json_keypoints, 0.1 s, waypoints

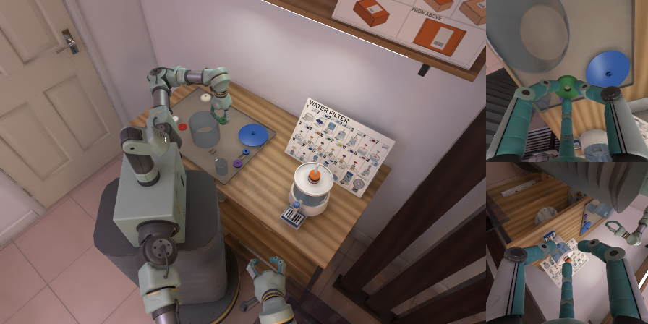R 355 -249 298, -1 76 -64, -1 64 76, 40, tips 0 -28 147, 24 14 147, -24 14 147. L 258 496 189, 0 0 -100, 58 82 0, 28, tips 0 21 147, 18 -11 147, -20 -12 147. Base. Camera 276 -551 1268, 4 59 -81, 100 -9 -2
{"right": {"points": [356.1, -340.6, 375.6, 354.9, -268.2, 275.3, 354.6, -229.4, 321.3], "thumb": [0.0, -28.3, 146.6], "index": [24.4, 13.7, 146.8], "middle": [-24.1, 14.1, 146.8]}, "left": {"points": [258.0, 495.7, 308.7, 271.6, 515.8, 188.8, 244.0, 476.8, 188.7], "thumb": [0.0, 21.0, 147.0], "index": [18.4, -10.6, 147.4], "middle": [-20.1, -12.1, 147.4]}, "base": [0.0, 0.0, 0.000]}

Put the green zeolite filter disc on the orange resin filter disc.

{"right": {"points": [355.1, -339.7, 376.4, 354.5, -267.7, 275.7, 354.2, -228.7, 321.6], "thumb": [0.0, -29.0, 147.4], "index": [24.4, 13.6, 146.8], "middle": [-24.7, 13.7, 146.9]}, "left": {"points": [333.2, 442.5, 337.5, 343.0, 456.7, 217.6, 324.0, 429.7, 217.4], "thumb": [0.0, 8.3, 141.3], "index": [3.4, -2.4, 139.5], "middle": [-4.2, -1.9, 139.4]}, "base": [0.0, -0.3, 0.000]}
